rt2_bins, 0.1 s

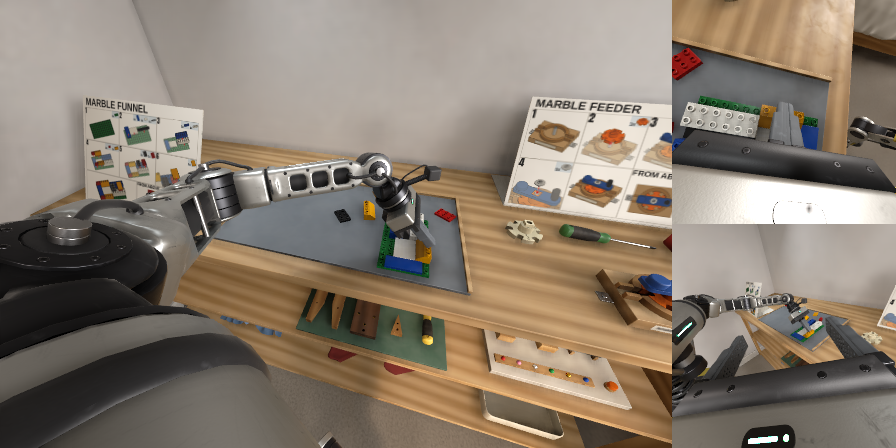R 370 -212 1134, 18 98 -10, 98 -18 1, 110. L 532 175 856, 31 -59 -74, -89 -46 -1, 0. Base. Head 43 40. Camera 102 57 1238, 56 52 -64, 68 -74 0

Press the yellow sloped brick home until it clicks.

0 128 128 128 128 128 128 0 127 128 128 128 128 128 254 128 128 128 128 128
